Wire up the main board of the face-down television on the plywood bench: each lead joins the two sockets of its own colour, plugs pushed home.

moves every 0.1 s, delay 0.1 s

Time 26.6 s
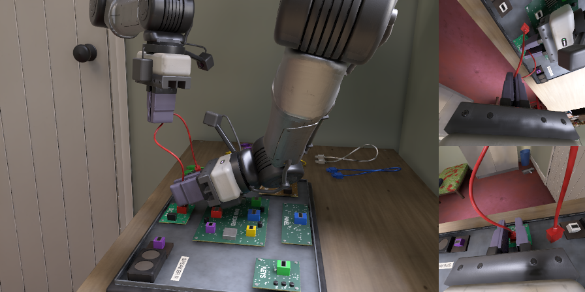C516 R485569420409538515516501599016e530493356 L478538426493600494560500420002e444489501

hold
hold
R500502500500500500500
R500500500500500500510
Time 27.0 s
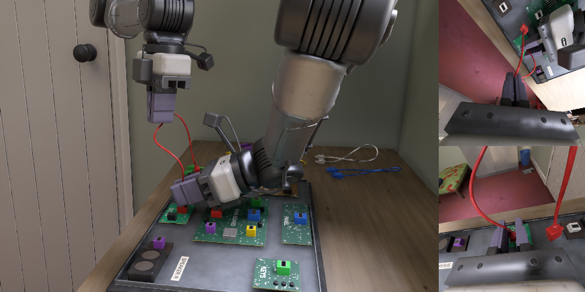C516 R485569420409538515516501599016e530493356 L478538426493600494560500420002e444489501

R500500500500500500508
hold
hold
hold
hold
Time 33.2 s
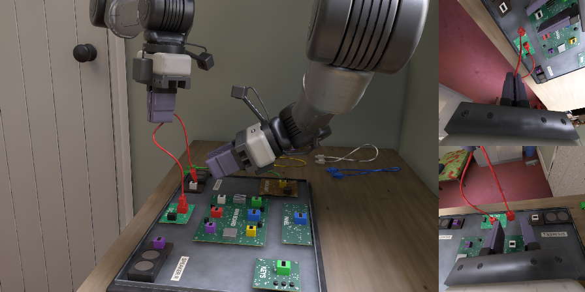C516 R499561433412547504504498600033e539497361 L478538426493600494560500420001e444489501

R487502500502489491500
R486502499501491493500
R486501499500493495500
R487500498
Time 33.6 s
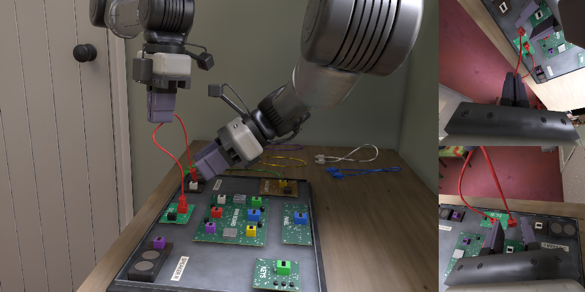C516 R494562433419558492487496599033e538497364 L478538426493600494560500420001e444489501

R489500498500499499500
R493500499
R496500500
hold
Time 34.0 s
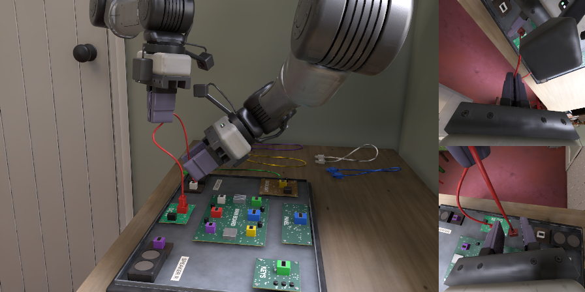C516 R489562432421560489484497599033e536497365 L478538426492600494560500420001e444489501

hold
R500500500500500500467
hold
hold
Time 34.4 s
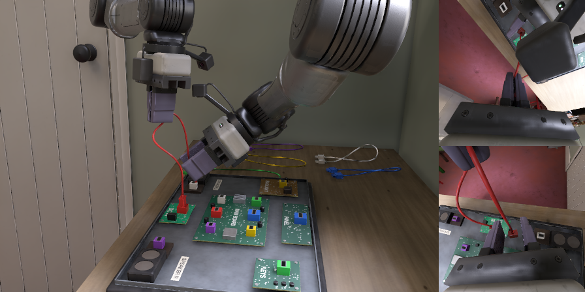C516 R489562432421560489484497599033e536497365 L478538426493600494560500420001e444489501

hold
hold
hold
hold
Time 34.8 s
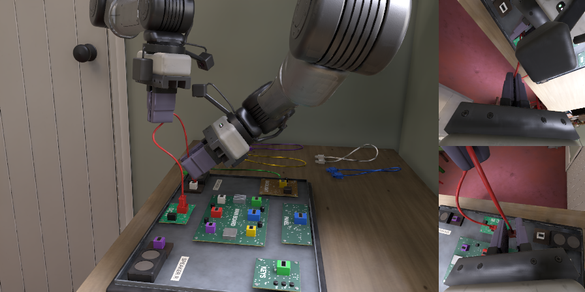C516 R489562432421560489484497599016e536497365 L478538426493600494560500420001e444489501

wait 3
R502500497500501502500 L500502499
R505500494500502504500 L501505498
R510500489499504506500 L503508495
R515500485498506508500 L505512492
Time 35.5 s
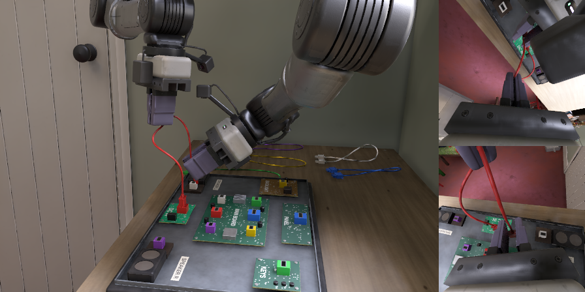C516 R490562431418557491486496599016e537497364 L478540425493600495560500420002e444489501

R519500480497507511500 L506515490
R521501477497509512500 L507518489
R520503478498511510500 L507519489
R517505480499512507500 L506518489
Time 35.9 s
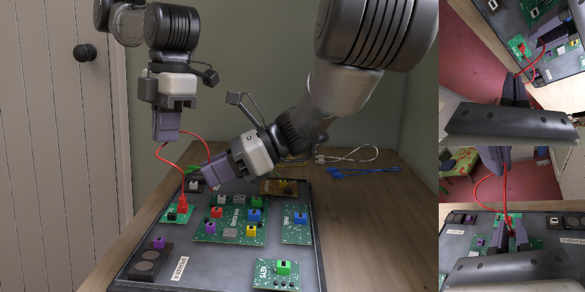C516 R499562422410544499499499600016e540496357 L481547421492600495560500420002e447491497

R511506485500511505500 L505516490500500499500
R505507489500510502500 L505514492
R499505495500507501500 L504509494
R495503497 L502505497
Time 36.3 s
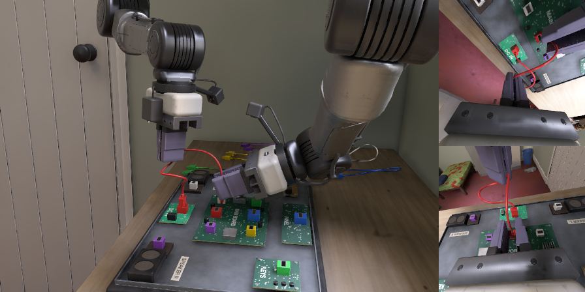C516 R503565416409538513514500599016e540493349 L483553417493600495560500420002e450494492

R495502501500501500500 L500503499
R496501501
R498501500
R499500500
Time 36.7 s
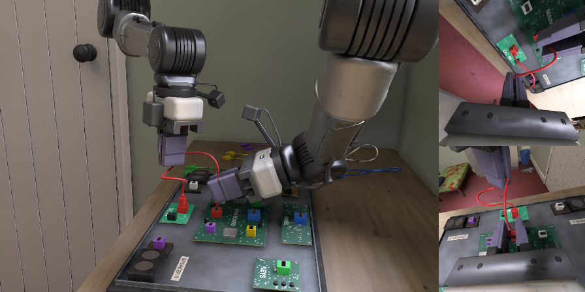C516 R501565416409538515516500599016e539493349 L483554416493600495560500420001e451494491

hold
hold
R500501500
R500502500
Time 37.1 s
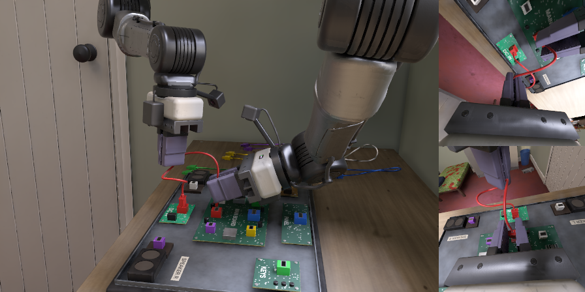C516 R501565416409538515516500599016e538493349 L484554416493600495560500420001e451494491

R500503500
R500504500
R500505500
R500507500
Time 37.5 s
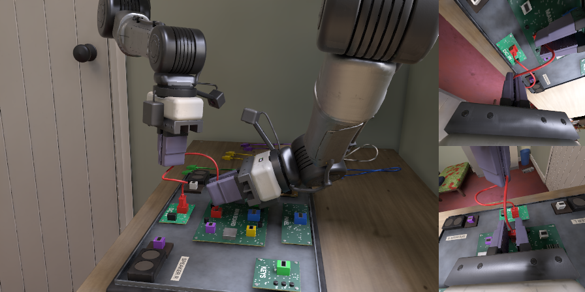C516 R501567416409538515516500599016e538493350 L484554416493600495560500420002e451494491

R501508500
R501508500
R501508499
R500507499
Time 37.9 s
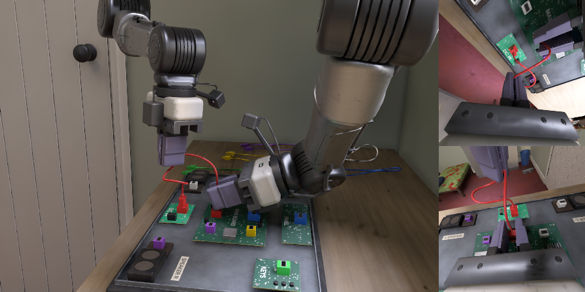C516 R501569416408537515516500599016e539494352 L483554416493600495560500420002e451494491

hold
R500506499499500498500
hold
hold
R500503500499500499500
R500500500500500500517 L500500501500500500519
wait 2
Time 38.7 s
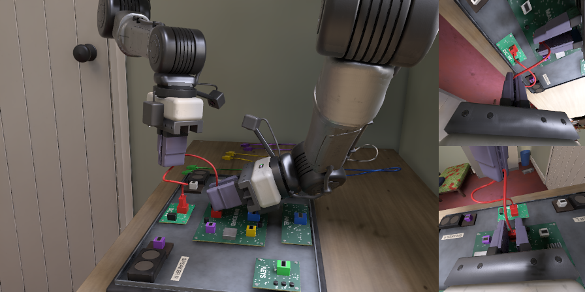C516 R501569416408537515516500599016e539494352 L483554416493600495560500420002e451494491

hold
hold
hold
L500499500
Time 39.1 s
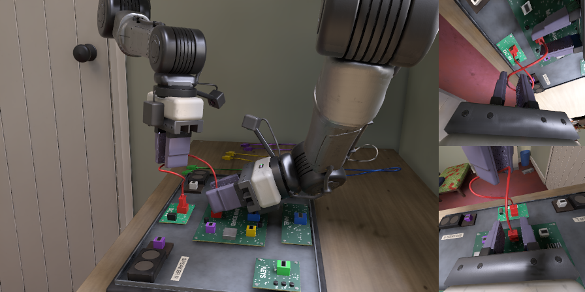C516 R501569416408537515516500599033e539494352 L484554417493600495560500420021e451494491

R502498499 L501494500
R505496499 L501487500
R511494498500501500500 L501476501
R515492498500503500497 L502467502
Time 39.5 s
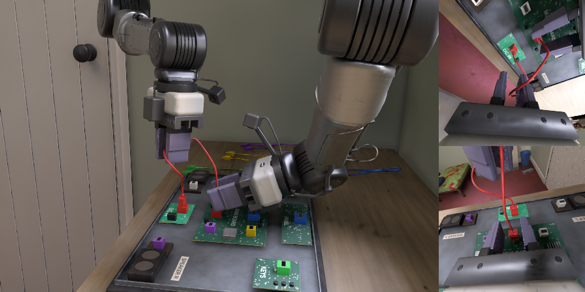C516 R501568416408537515516500599033e539494351 L484551417493600495560500420021e451494491

R516489497499507499500 L504463506501499500500
R514487497499510499500 L508465512502499499500
R509488494499513498500 L515474523503499497500
R504490492500516499500 L521484533505498495500
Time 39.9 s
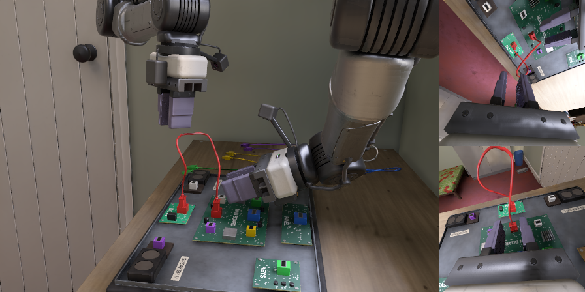C516 R508564415410538523525500597030e540491345 L486537419494600496560500420021e450493493

R499494485500517499500 L526493541506497494500
R496497479500516499500 L528499545506497493500
R490498474500515500500 L531501548507497493500
R483499472500515500500 L531500548507497493500
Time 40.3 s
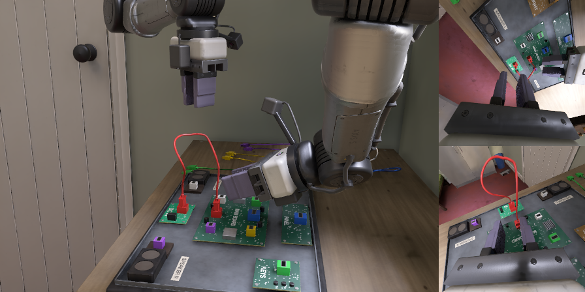C516 R508561409419540542546500589030e532484334 L496532436503600503563501423021e452490504

R476500469500514500500 L530500547506497493500
R472501468500512500500 L529500548506497493500
R473501472500510500500 L530500548507497493500
R476500477500509500500 L531499547507496493500
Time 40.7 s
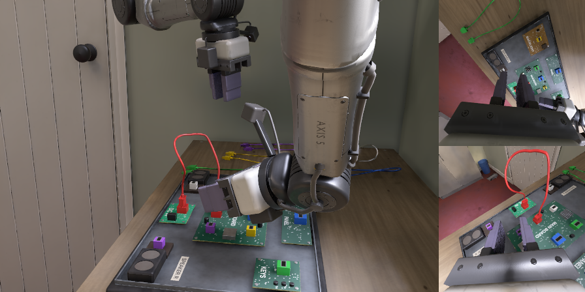C516 R499560396429540558563500577030e522474326 L509532456512598513567501426021e455485516

R483500483500506500500 L531499548507496493500
R489500489500504500500 L530500548506497493500
R495500496 L530500548506497493500
L530499548507497493500
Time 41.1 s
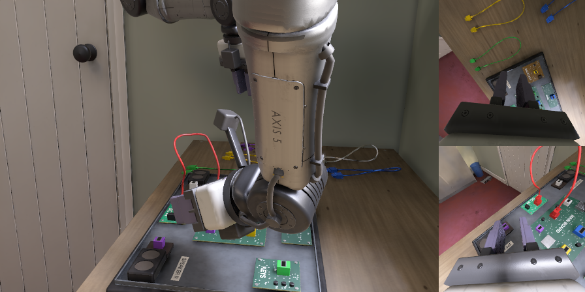C516 R492561388435540565571500571030e515468324 L522532476521595523571502429021e457478526

L530499548507497493500
L530500547507497493500
L529502546506497493500
L528506545506497493519
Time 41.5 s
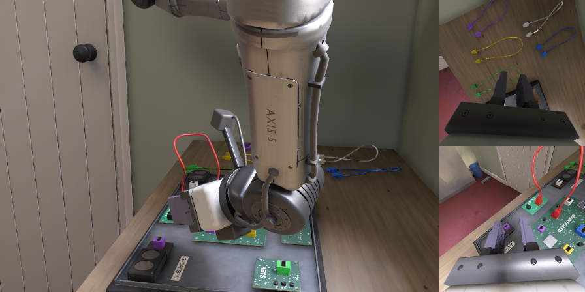C516 R491560388435540565571500570030e514468324 L534532497529590533574501433021e460473533

L527514543506497494500
L526521541506497494500
L524527538506498494500
L523531537506498495500
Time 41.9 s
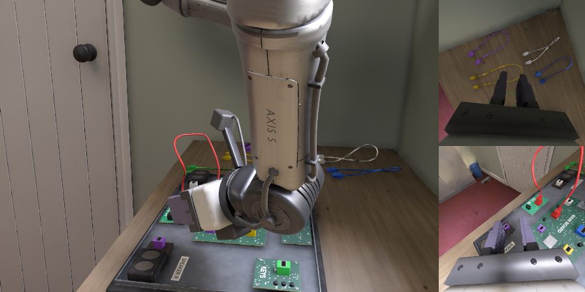C516 R491560388435540565571500570030e514468324 L546538516535584542577500436021e464471535

L522534536506497496500
L523534536506497495500
L523534535506498495500
L522533535506498495500
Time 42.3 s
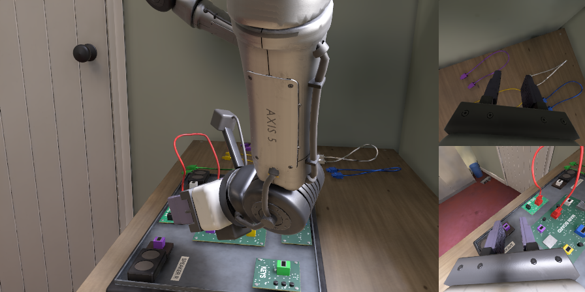C516 R491560388435540565571500570030e514468324 L556551532539577551579500439040e471475532

L520530532505498496500
L518526528504498497500
L513519520503499497500
L508513512502499498500
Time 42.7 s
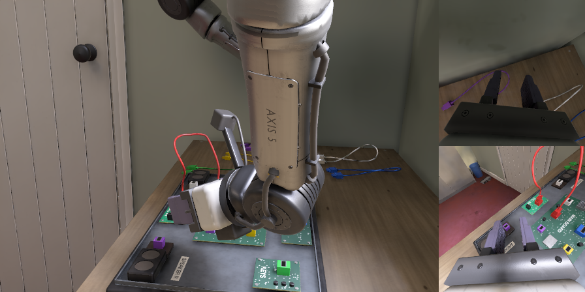C516 R491560388435540565571500570030e514468324 L564564546541570558581500442040e482480527

L503507505
L501502501501500500500
L500500500
hold
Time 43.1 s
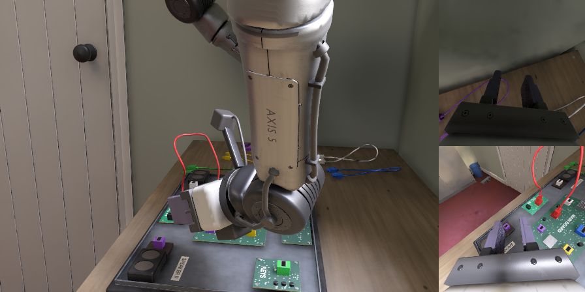C516 R491560388435540565571500570030e514468324 L567568550542568560582500442040e486482524

hold
hold
L500502500500500500481
L500505500
L500509499
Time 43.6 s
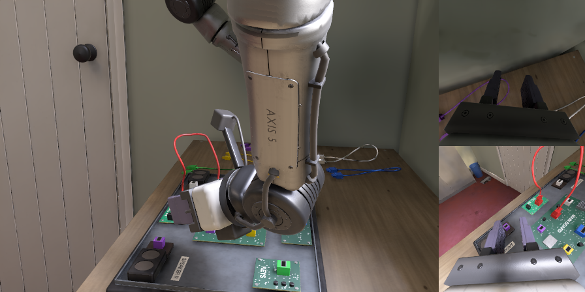C516 R491560388435540565571500570030e514468324 L566568550542568560582500442040e486482524

L501513499
L501517499
L500519499
L500517499
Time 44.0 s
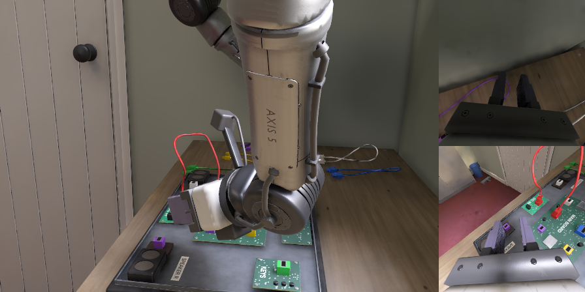C516 R491560388435540565571500570030e514468324 L567572549542568560582500442024e489484520

L500514499
L500510500
L500506500
hold
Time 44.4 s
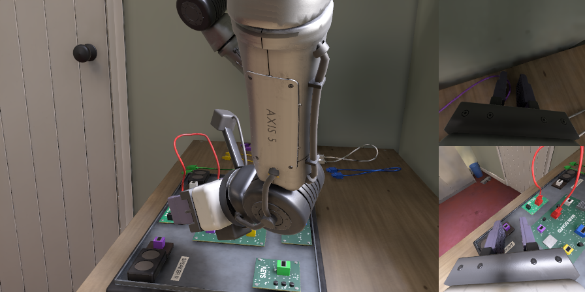C516 R491560388435540565571500570030e514468324 L567579549542568560582500442021e494486515

L500501500
hold
hold
hold
L500502500
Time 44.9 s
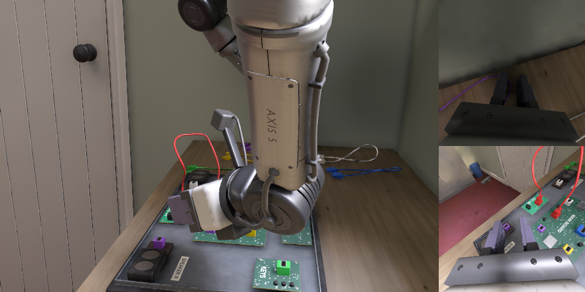C516 R491560388435540565571500570030e514468324 L567580549542568560582500442021e495486515

L500504500
L500505500
L500505500
L500500500
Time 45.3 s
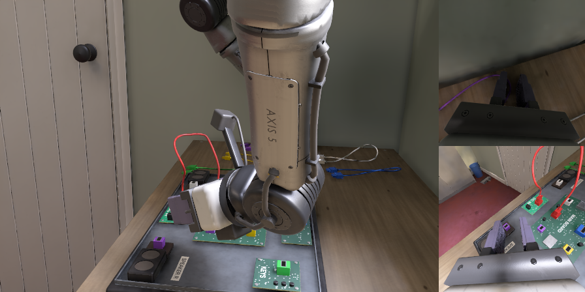C516 R491560388435540565571500571030e514468324 L567581549542568560582500442020e496487514

hold
hold
hold
hold
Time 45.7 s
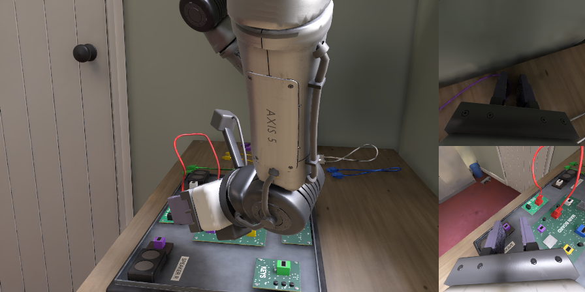C516 R491560388435540565571500570030e514468324 L567581549542568560582500442020e496487514

hold
L499501501
L499501502500499500480
hold
L499502502500500500500
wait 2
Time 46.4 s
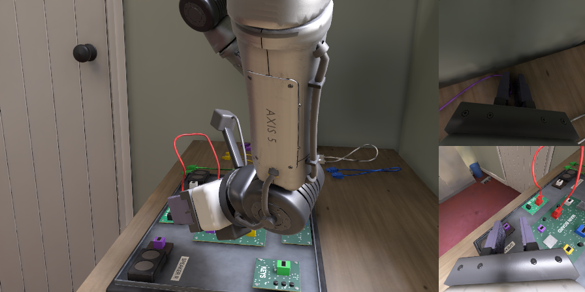C516 R491560388435540565571500571030e514468324 L566581549542568560582500443008e496487514

hold
hold
hold
L501496501
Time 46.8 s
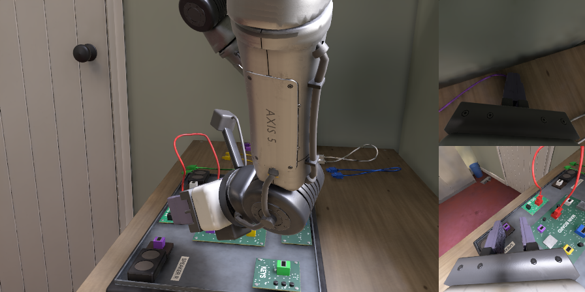C516 R491560388435540565571500570030e514468324 L566581549542568560582500443000e495487514

L501488501
L499476501501502499500
L496467500501505499500
L493460499502509498500
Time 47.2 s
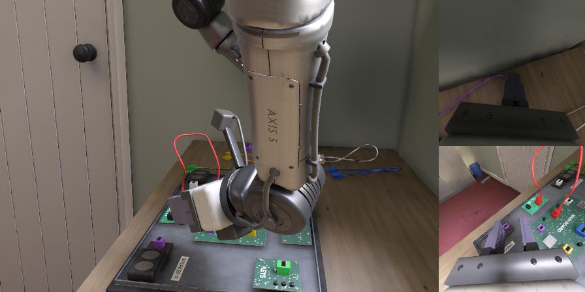C516 R491560388435540565571500570030e514468324 L566574549544568559581500441000e491485518

L492456499502513497500
L490456498503516497500
L489455498503518496500
L489456498503519496500
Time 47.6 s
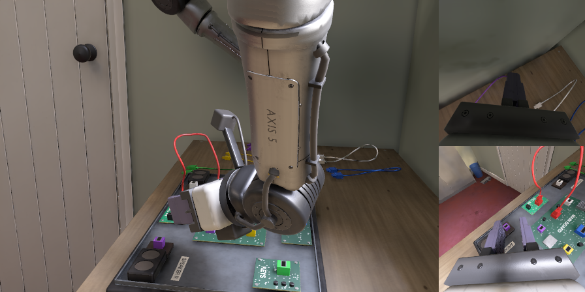C516 R491560388435540565571500571030e514468324 L562556549557564552568500427000e475476531

L488456498503519496500
L488456497503519495500
L488456496502519495500
L488457496502518495500
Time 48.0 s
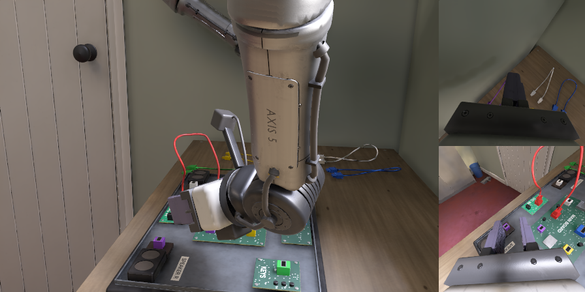C516 R491560388435540565571500571030e514468324 L557537547573558537545499411000e460464541

L489458496502518495500
L489463490501519495500
L489470484501519496500
L490479475500519496500
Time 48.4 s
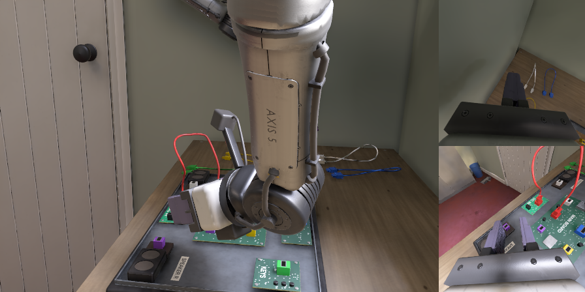C516 R491560388435540565571500571030e514468324 L552521544584552517520499402000e448451546

L491486468500519497500
L491491462500519497500
L492492461500519497500
L491494460499519497500
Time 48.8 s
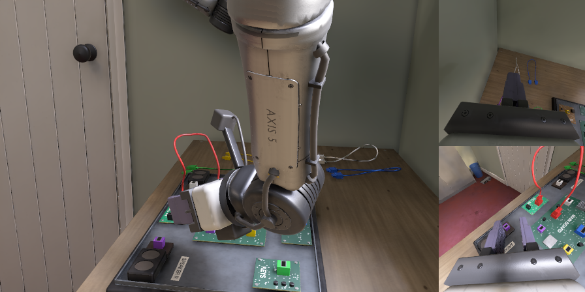C516 R491560388435540565571500571030e514468324 L548515530587548493492500400000e441447545

L491493461499519497500
L490493461499519497500
L490493461499519497500
L490493460499519497500
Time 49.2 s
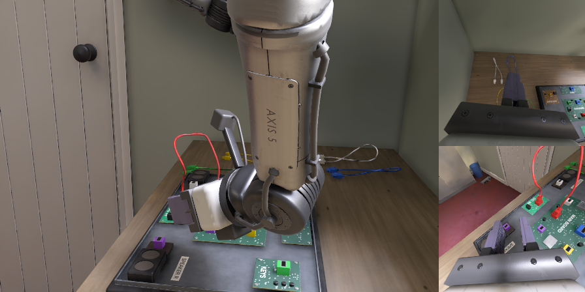C516 R491560388435540565571500571030e514468324 L544512513584544468465500406000e436450541

L490493461499519497500
L490493461498519498500
L490493461498519498500
L489493461498519498500
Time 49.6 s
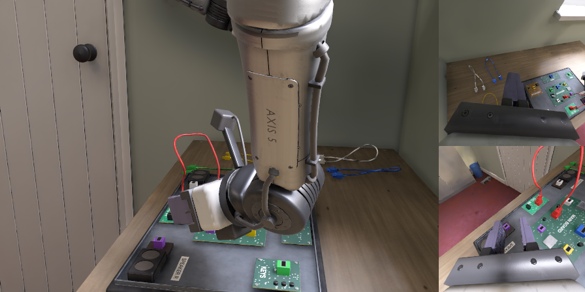C516 R491560388435540565571500571030e514468324 L540509496573541445440499420000e435452540

L488493461498519498500
L488493461498519498500
L489493462498519498500
L488494461497519498500
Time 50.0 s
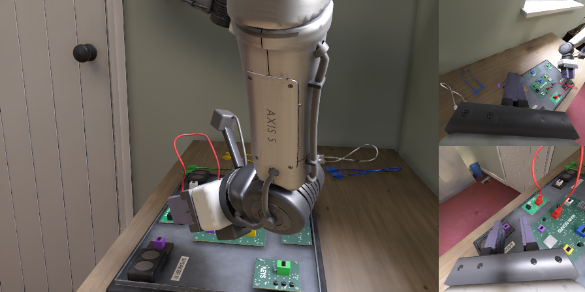C516 R491560388435540565571500570030e514468324 L535506480556537426421500439000e438455540

L488495462498519499500
L488495461498519499500
L488496461499519499500
L487498460499519500500
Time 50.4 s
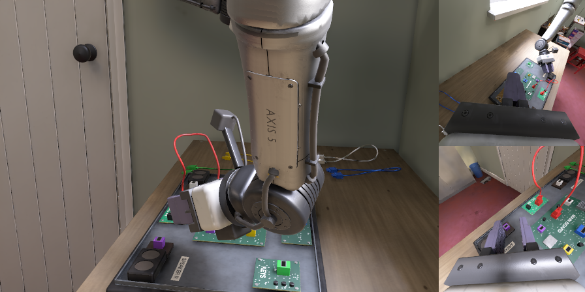C516 R491560388435540565571500570030e514468324 L530504463534534412407500464000e445459539

L487499460499519500500
L486499460499520500500
L486499460499520500500
L487499461500519500500
